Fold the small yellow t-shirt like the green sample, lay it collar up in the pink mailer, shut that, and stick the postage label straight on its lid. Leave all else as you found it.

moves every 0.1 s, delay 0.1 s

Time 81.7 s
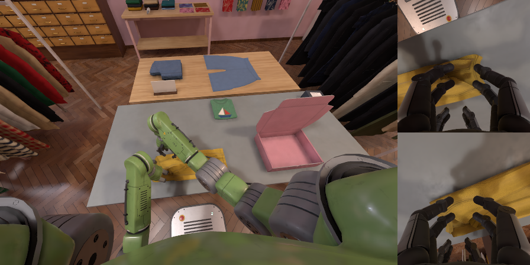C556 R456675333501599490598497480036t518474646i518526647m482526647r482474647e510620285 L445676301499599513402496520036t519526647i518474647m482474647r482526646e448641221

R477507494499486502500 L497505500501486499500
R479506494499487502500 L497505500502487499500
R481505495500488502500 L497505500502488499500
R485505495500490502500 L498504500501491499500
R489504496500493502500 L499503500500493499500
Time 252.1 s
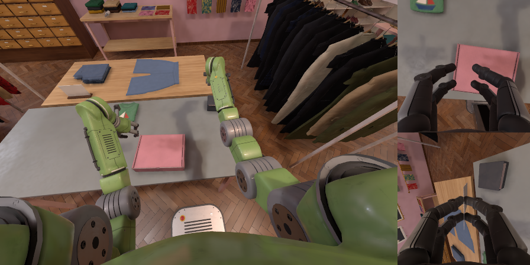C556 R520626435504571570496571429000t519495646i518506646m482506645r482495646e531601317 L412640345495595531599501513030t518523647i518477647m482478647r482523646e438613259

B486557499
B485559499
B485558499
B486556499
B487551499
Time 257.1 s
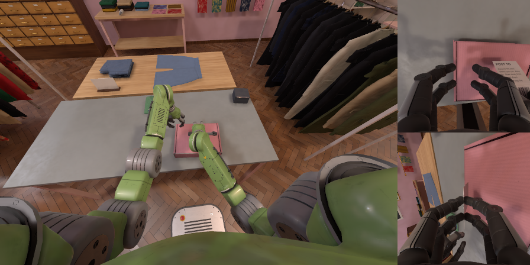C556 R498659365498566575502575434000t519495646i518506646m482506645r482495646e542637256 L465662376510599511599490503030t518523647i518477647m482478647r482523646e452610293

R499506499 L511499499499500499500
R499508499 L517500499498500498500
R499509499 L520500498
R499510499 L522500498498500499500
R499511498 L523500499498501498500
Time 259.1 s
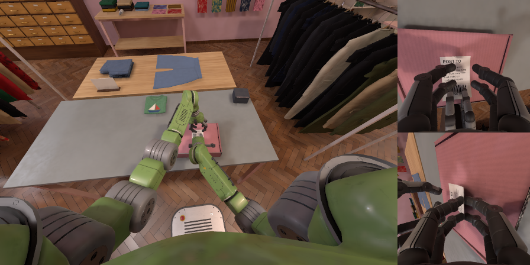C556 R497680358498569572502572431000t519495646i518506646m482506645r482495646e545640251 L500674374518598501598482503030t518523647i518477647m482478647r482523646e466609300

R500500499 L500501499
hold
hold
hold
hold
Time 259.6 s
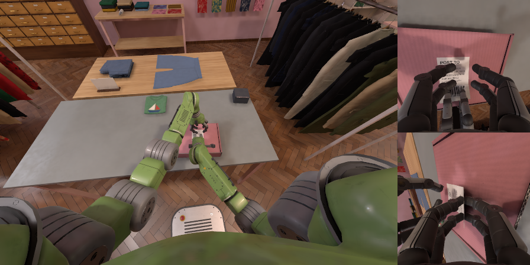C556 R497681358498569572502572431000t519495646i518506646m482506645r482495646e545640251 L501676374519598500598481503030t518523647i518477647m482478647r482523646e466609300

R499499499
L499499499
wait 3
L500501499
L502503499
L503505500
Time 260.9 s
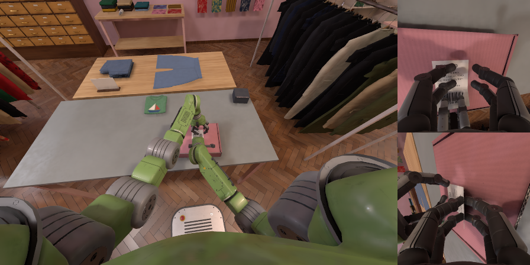C556 R497681358498569572502572431000t519495646i518506646m482506645r482495646e545640251 L502680375519598500598481503030t518523647i518477647m482478647r482523646e467609301

L500506499
L500504499m500499500
hold
hold
Rt500510495i500486493m500489495r500514493 Lm500498501
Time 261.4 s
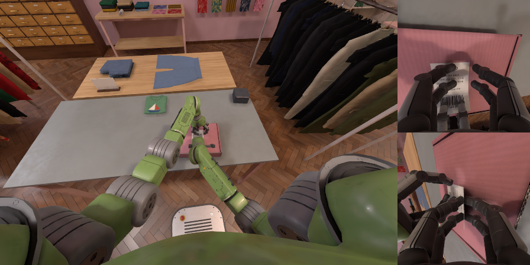C556 R497681358498569572502572431000t519495646i518506646m482506646r482495646e545640251 L503682375519598501598481503030t518523647i518477647m482478646r482523646e468609302

R499498499t500503499i500495498m500496499r500505498
Rt500499500i500501500m500501500r500499500 Lm500497501
R499497499t500499500i500501500m500501500r500499500
Rt500498500i500502500m500502500r500498500 Li500499500
R500498499t500498500i500502500m500502500r500498500 L499502498m500497501
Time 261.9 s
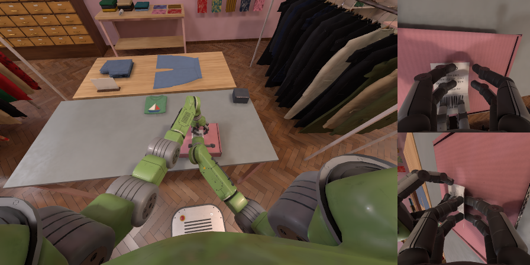C556 R497680358498569572502572431000t519493647i518508646m482508646r482493646e545640251 L503682375519598500598481503030t518523647i518478647m482478646r482523646e467609302

R500498499t500493500i500506500m500506500r500494500
R500498499t500488500i500513499m500511500r500489500 Lm500496502
R500498499t500487500i500516499m500512500r500488500
Ri500515499 Li500498500
Ri500511499r500494500 Li500499500m500495502
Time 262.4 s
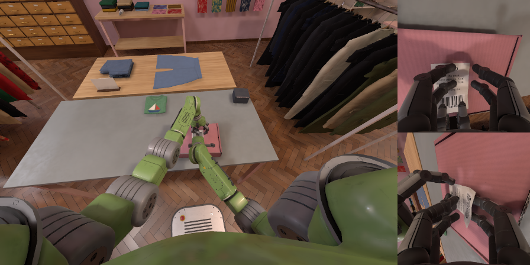C556 R497680358497569572502572431022t519482647i518520646m482517646r482484646e545640251 L503682375519598500598481503030t518523647i518477646m482478646r482523646e468609302

hold
hold
R500499495i500502500 Lm500494502
R500498492i500500501
R500497488 Li500499501m500494501
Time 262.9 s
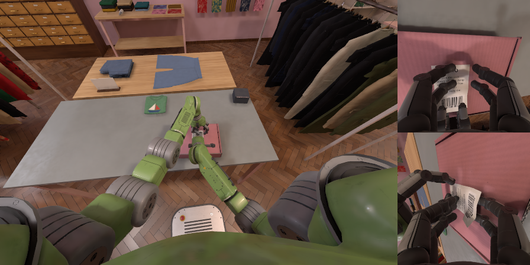C556 R497679357497569572502572431034t519478647i518528646m482522646r482478646e545640251 L503682375519598500598481503030t518523647i518477646m482478647r482523646e468609302

R501496487i500498500
R502496486i500498500
R501496486i500496500
R501497487i500496500
R501496488
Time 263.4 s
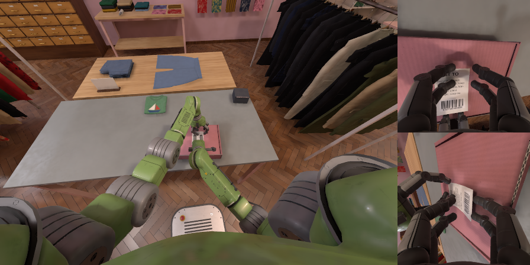C556 R498678351498569572502572431031t519478647i518525646m482522646r482478646e548639247 L502682375519598501598481503030t518523647i518477647m482476647r482523646e467609302

R501497489i500498500 Lm500497501
R501497491
hold
R500499498
hold
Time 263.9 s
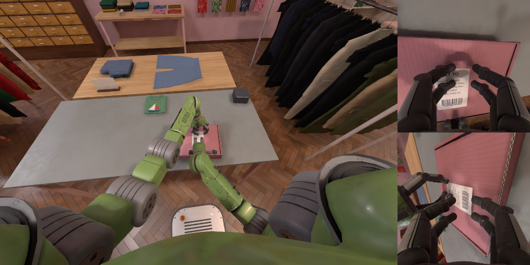C556 R498677346498569572502572431028t519478647i518522646m482522646r482478646e551639244 L502682375519598501598481503030t518523647i518477647m482476647r482523646e467609302

R499499499 Lm500498501
Rt500498500i500502500m500502500r500498500 Li500500501
Rt500493500i500507500m500507500r500493500 L499494498i500500501
L497484498i500499500m500499501
L494475498501500500500i500500499m500501500
L491473497501500501500i500501499m500503499
L483475495502499502500
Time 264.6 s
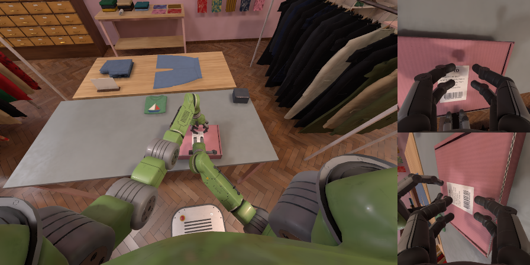C556 R498676346498569572502572431041t519471647i518528646m482528646r482472646e551639244 L501677375519598501598481503030t518523647i518477647m482475648r482523646e466609300

L475477494503499503500
R500497500498500500500 L468480492503499504500
R501495501495500500500 L462481490503499504500
R502493503492501500500 L457484489504499504500
R502491504490501499500 L454485488504498505500
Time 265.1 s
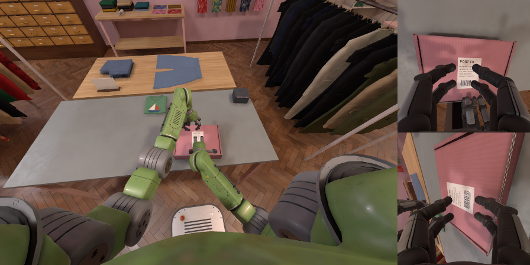C556 R498675346497572569502569428042t519471647i518529646m482529646r482471646e550638245 L487665372513599507599486504030t518523647i518478647m482477647r482523646e460612293

R502491505488500499500 L454486487503498505500
R502493506487500499500 L455487487503499504500
R500495508487501499500 L458488487503499504500
R499498509487501499500 L461487486503499504500
R499499511487500500500 L463487485503499503500
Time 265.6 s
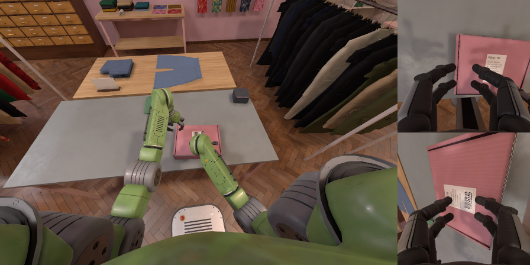C556 R500672349499584554502554416042t519471647i518529646m482529646r482471646e543636255 L465658367507599515600492506030t518523647i518478647m482477647r482523646e452615282

R498499513487500500500 L463488484504499502500
R498500514487500500500 L463488481504499502500
R498500515487500500500 L464488479504498503500
R498502516487500499500 L465489478504498503500
R497502517487500499500 L465490477503499502500
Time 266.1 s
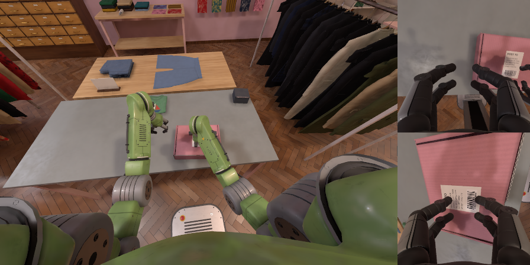C556 R499673357499596529502529404042t519471647i518529646m482529646r482471646e535630272 L443650357502597523600496508030t518523647i518478647m482477647r482523646e446616270

R498503516487500500500 L465490476503499502500
R498504515488500500500 L466491475504499502500
R499505514490500500500 L469492475504499502500
R499506512492500500500 L471493476503499502500
R500511509496500500500 L476494479502499502500
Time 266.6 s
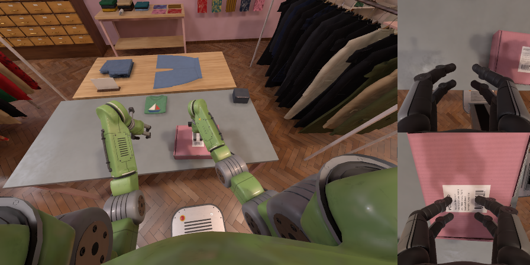C556 R497675365500600506502506400042t519471647i518529646m482529646r482471646e528622291 L424645345499595531600498510030t518523647i518478647m482477647r482523646e443618257

R501515506 L482496483502499502500
R501512503 L490497490
L496499496
hold
hold
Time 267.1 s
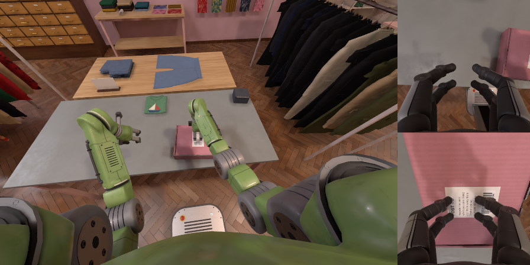C556 R497681368500600502502502400042t519471647i518529646m482529646r482471646e527621296 L415643338496594534599500511030t518523647i518478647m482477647r482523646e443618252

L501499499
hold
hold
L502499498
hold
hold
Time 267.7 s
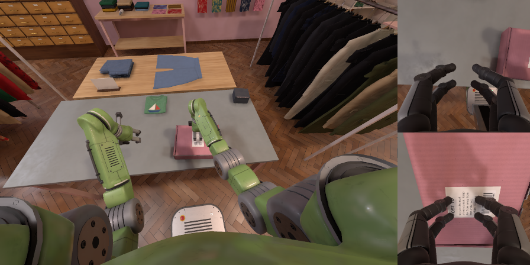C556 R497681368500600502502502400042t519471647i518529646m482529646r482471646e527621296 L415643338496594534599500511030t518523647i518478647m482477647r482523646e443618252

hold
R501501499
R501502499
R500503499
R500503499
R501503499
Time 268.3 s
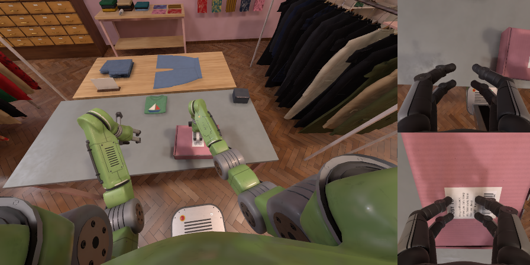C556 R497682368500600502502502400042t519471647i518529646m482529646r482471646e527621296 L415643338496594534599500511030t518523647i518478647m482477647r482523646e443618252

R501504499
R501503499
R500502499
hold
hold
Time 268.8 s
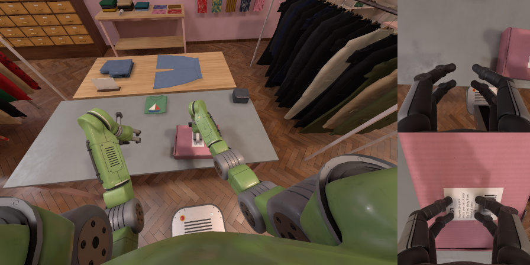C556 R497684369500600502502502400042t519471647i518529646m482529646r482471646e527622296 L415643338496594534599500511030t518523647i518478647m482477647r482523646e443618252

R501502499r500500501
hold
Ri500499501
R501499499m500499501
R501496498501500500500
R501494494
R501494489 L501499499
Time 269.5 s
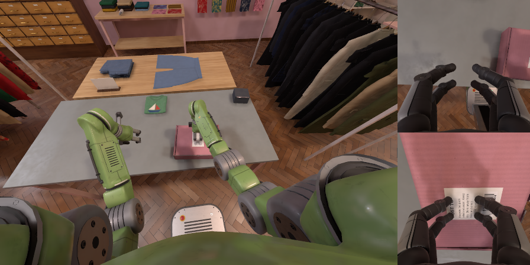C556 R497683368500600503502503400042t519471647i518529647m482529647r482471647e527622295 L415643338496594534599500511030t518523647i518478647m482477647r482523646e443618252

R500497488m500500499
R501501488
R501504493i500501499
R501505498m500501500
R501505500
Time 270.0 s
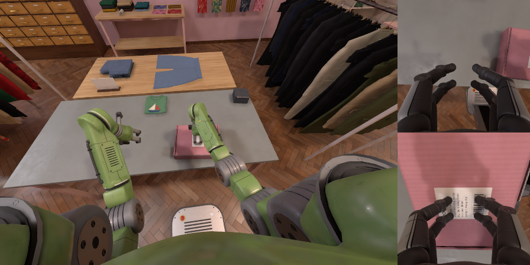C556 R497683364500600503502503400041t519471647i518528647m482528646r482471647e528624291 L415643338496594534599500511030t518523647i518478647m482477647r482523646e443618252

R501504499
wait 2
Ri500500501
Rr500500499
hold
Ri500500501
Rm500501501
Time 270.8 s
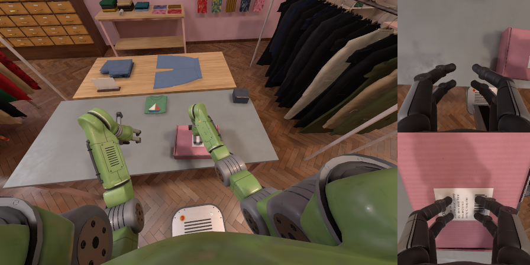C556 R497684364500600503502503400042t519471647i518529646m482528646r482471646e528624291 L415643338496594534599500511030t518523647i518478647m482477647r482523646e443618252

R501499499r500500501
R501496498
R501494494
R501494490
R500497488
R500501488
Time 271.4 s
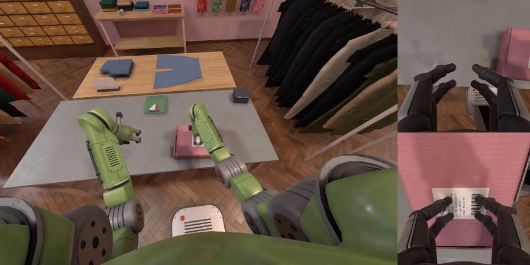C556 R498682361500600503502503400042t519471647i518529647m482530647r482471647e529624288 L415643338496594534599500511030t518523647i518478647m482477647r482523646e443618252

R501504493i500500499
R501505498
R500505499
R500504499
hold
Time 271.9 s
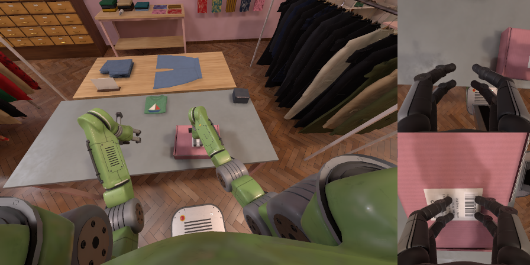C556 R497684359500600503502503400042t519471647i518529646m482530647r482471647e530626286 L415643338496594534599500511030t518523647i518478647m482477647r482523646e443618252

R501503499m500499500
hold
hold
R501494499t500494500i500506500m500505500r500494499 Lt500505500i500494500m500494500r500506500
R501484499t500489500i500513500m500512500r500486499 Lt500511500i500489500m500489500r500511500
R500474499t500484500i500517500m500517500r500483499 Lt500516500i500484500m500484500r500516500
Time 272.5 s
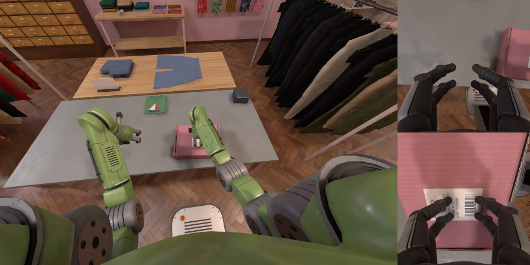C556 R498683359500600503502503400044t519470647i518530646m482530647r482470647e530626287 L415643338496594534599500511031t518524647i518477647m482477647r482524646e443618252

R501471498t500482500i500518500m500518500r500482500 Lt500517500i500482500m500482500r500518500
R507472498501499500500t500482500i500518500m500518500r500482500 Lt500518500i500481500m500481500r500519500
R514475499503499500500t500482500i500518500m500518500r500482500 Lt500518500i500481500m500481500r500519500
R523478498503499500500t500483500i500518500m500519500r500482500 Lt500518500i500481500m500481500r500519500
R532481498503498500500t500485500i500518500m500519499r500482500 Lt500519500i500481500m500481500r500519500
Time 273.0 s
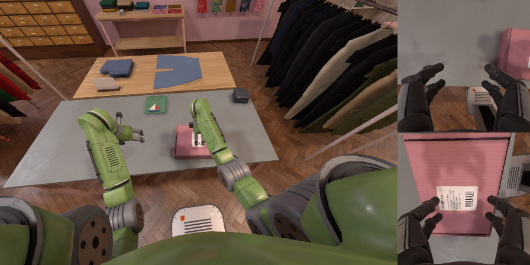C556 R499670358499600505503505400090t519447647i518553647m482552647r482447647e531622285 L415643338496594534599500511076t518547647i518455647m482454647r482546647e443618252

R539483498503498500500t500488500i500513500r500487500 Lt500518499i500481499m500481499r500519499
R543484497503498500500t500492500m500506500 Lt500510500i500486499m500486499
R544485496503499500500t500497500 Lt500506499
R543486496503499500500 Lr500503500
R539487496504499500500
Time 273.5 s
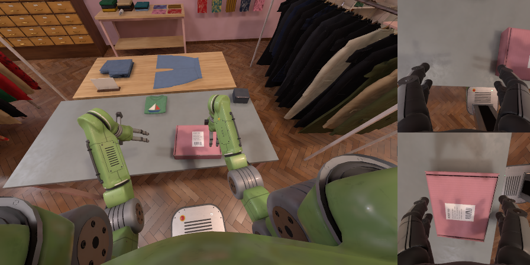C556 R521660357498599512506512401126t519426647i518574647m482574646r482426647e539621278 L415643338496594534599500511126t518572647i518426646m482426646r482573646e443618252

R536487495504499500500 Lt500501500
R536488495504499499500
R536488495504499499500
R535489494504499500500
R536490493504499500500
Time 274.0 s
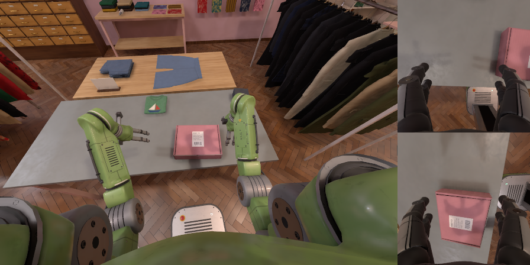C556 R541653355498598520509520402126t519426647i518574647m482574647r482426647e545621272 L415643338496594534599500511126t518574646i518426646m482426646r482574646e443618252

R537490492504499500500
R536490492504500500500
R534491493504500500500
R531493493504499499500
R526495494503499499500
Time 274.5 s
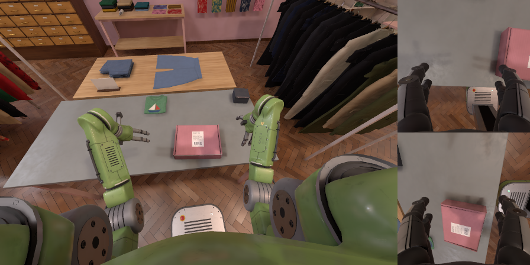C556 R561647352496596527510528404126t519426647i518574647m482574647r482426647e549620267 L415643338496594534599500511126t518574646i518426646m482426646r482574646e443618252

R520497495502500500500
R511498496
hold
hold
hold
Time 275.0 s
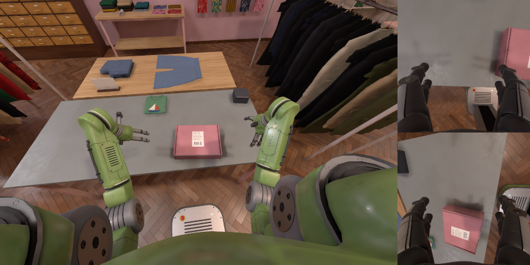C556 R570646350496595531510531405126t519426647i518574647m482574647r482426647e550620265 L415643338496594534599500511126t518574646i518426646m482426646r482574646e442618252

hold
hold
hold
L499500499
hold
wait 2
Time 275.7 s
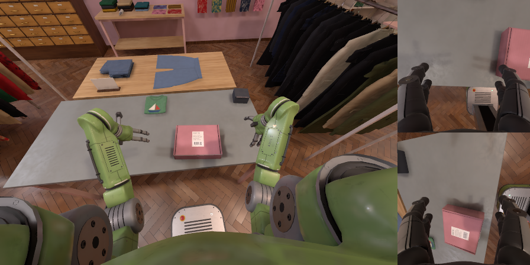C556 R569646350496595530510531405126t519426647i518574647m482574647r482426647e550620265 L415643338496594534599500511126t518574646i518426646m482426646r482574646e442618252

hold
hold
hold
hold
hold
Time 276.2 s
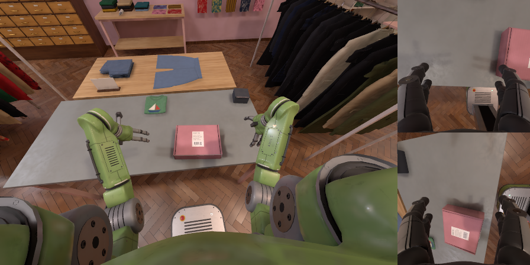C556 R569646350497595530510531405126t519426647i518574647m482574647r482426647e550620265 L415643338496594534599500511126t518574646i518426646m482426646r482574646e442618252

hold
hold
hold
hold
hold
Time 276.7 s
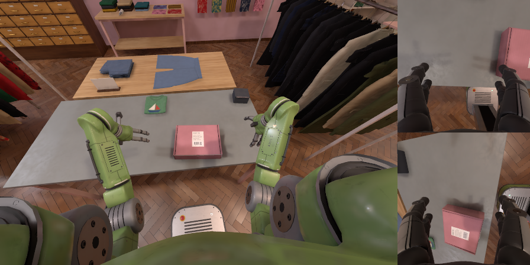C556 R569646350497595530510531405126t519426647i518574647m482574647r482426647e550620265 L415643338496594534599500511126t518574646i518426646m482426646r482574646e442618252

done
